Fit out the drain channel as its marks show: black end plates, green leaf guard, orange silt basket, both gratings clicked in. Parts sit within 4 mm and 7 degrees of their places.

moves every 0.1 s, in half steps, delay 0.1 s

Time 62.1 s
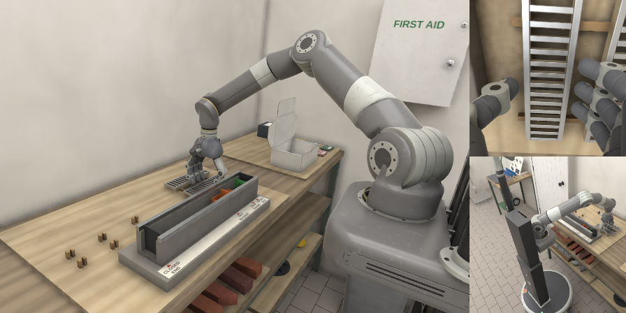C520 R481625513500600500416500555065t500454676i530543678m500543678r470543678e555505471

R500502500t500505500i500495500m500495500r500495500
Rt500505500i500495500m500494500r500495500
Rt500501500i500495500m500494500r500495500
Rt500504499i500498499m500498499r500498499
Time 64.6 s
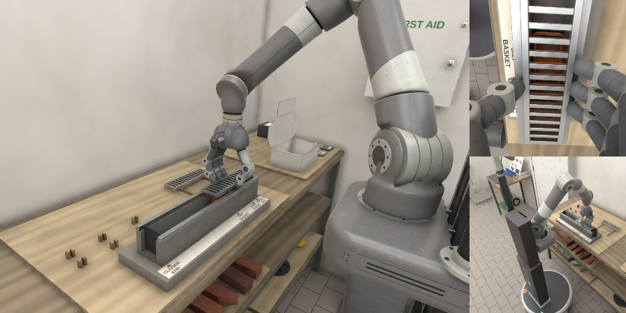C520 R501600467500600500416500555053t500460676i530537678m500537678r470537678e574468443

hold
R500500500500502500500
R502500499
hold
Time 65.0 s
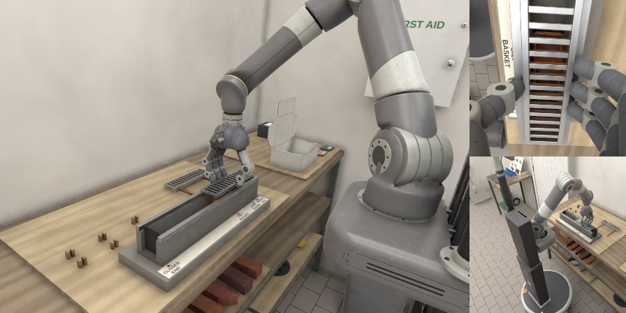C520 R501600467500600500417500555053t500460676i530537678m500537678r470537678e574468444

hold
hold
R500500500t500510498i500494499m500494499r500494499
Rt500499500i500499500m500499500r500499500
Rt500498500i500502500m500502500r500502500
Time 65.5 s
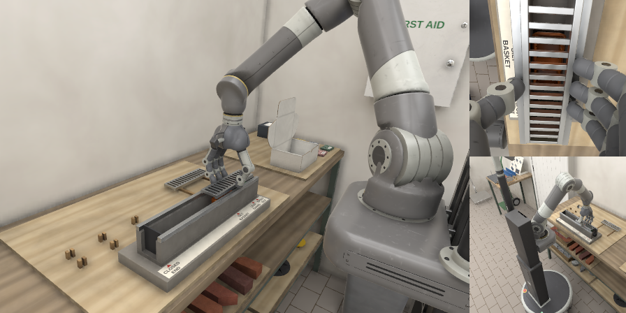C520 R501600467500600500417500555053t500460676i530537678m500537678r470537678e574468443

Rt500498500i500503500m500503500r500503500
Rt500497500i500505500m500506500r500505500
Rt500496500i500506500m500506500r500506500
hold
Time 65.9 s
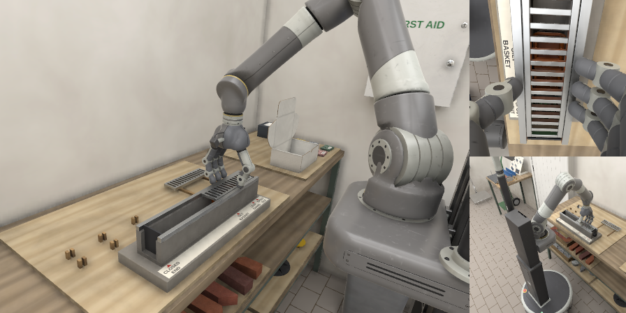C520 R501600467500600500417500555060t500457676i530540678m500540678r470540678e574468443

hold
Ri500501500r500501500
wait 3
R500496500t500509500i500492500m500491500r500492500
R502494499t500512500i500488500m500488500r500488500
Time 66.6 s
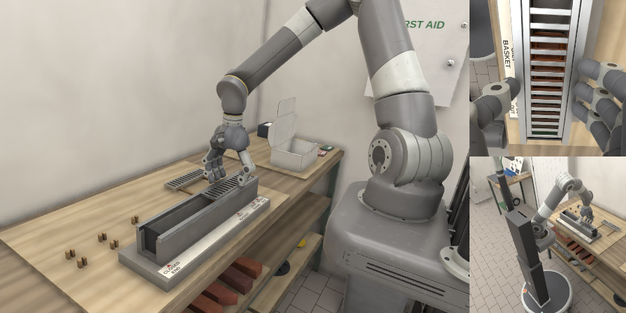C520 R501600467500600500417500555065t500455676i530543678m500543678r470543678e574468443

R502494499t500512500i500488500m500488500r500488500
Rt500512500i500488500m500487500r500488500
Rt500503499i500498499m500498499r500498499
Rt500509498i500495499m500495499r500495499
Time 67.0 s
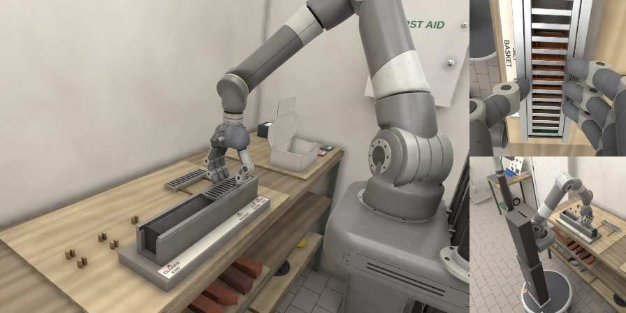C520 R502599467500600500417500555037t500468676i530529678m500529679r470529678e574468443

Rt500502500i500499500m500499500r500499500
R500502500t500508498i500495499m500495499r500496499
R500508500t500501501i500498501m500498501r500498501
R500514500t500503500i500498500m500498500r500498500
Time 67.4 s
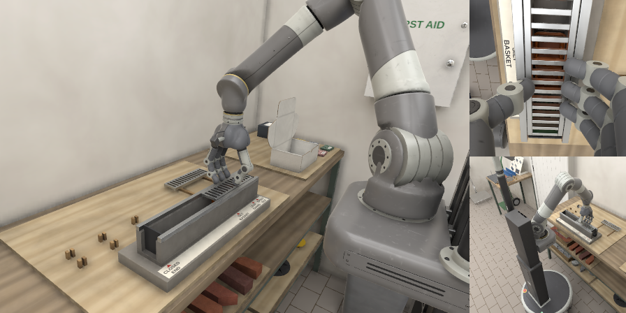C520 R502600467500600500417500555029t500473675i530526677m500526678r470527677e574468443

R500516500t500509498i500495499m500495499r500495499
R502522499t500501500i500499500m500499500r500499500
R500528500t500507498i500497499m500496499r500497499
R500534500t500512497i500496499m500492499r500496499
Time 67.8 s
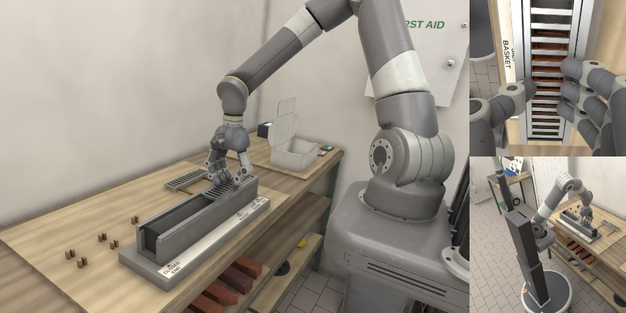C520 R502601467500600500417500556028t500474675i530523677m500526677r470524677e574468444

Rt500515495i500494498m500491498r500494498
Rt500517494i500494498m500490498r500494498
Rt500514496i500496499r500496499
Rt500506499i500499501r500499501
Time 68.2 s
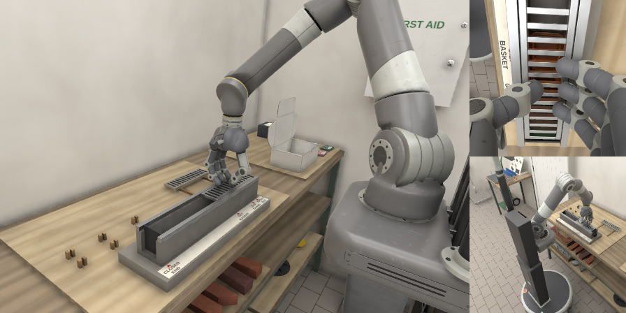C520 R501602468499600501417498555012t500486671i530516674m500521674r470516674e573469444

R510522493t500499502i500503502m500497502r500503502
R510506493t500488505i500511504m500506504r500511504
R506486498t500470506i500525504m500521504r500525504
R489466520t500460505i500532503m500529503r500532503
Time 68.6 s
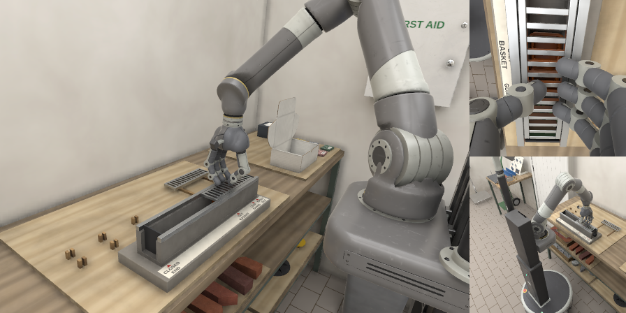C520 R501601467498600501417498555012t500486672i530518676m500522676r470518675e574468443

R470452545t500466502i500528501m500526501r500527501
R455468565e483526536
R447490578e471544554
R443502583e461550553
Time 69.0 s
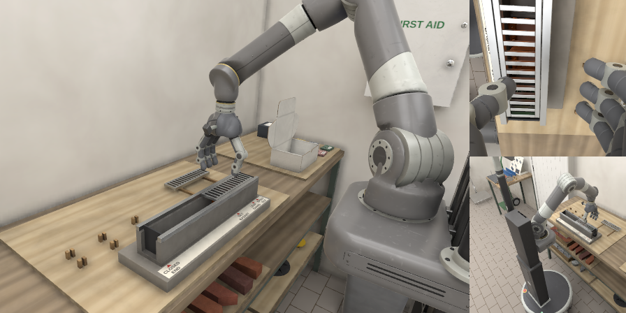C520 R495594476500600500417500555078t500449677i530550679m500550679r470550679e573470446

R443502583e458552548
R443504580e456554542
R444508582e454558539
R446518581e451564538
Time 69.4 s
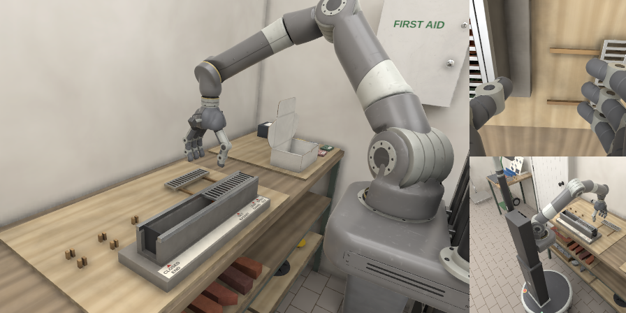C520 R483594494500600499417501556083t500445676i530553678m500552679r470552678e563482457

R447530578e447570536
R448542572e445576533
R452552567
R458560563
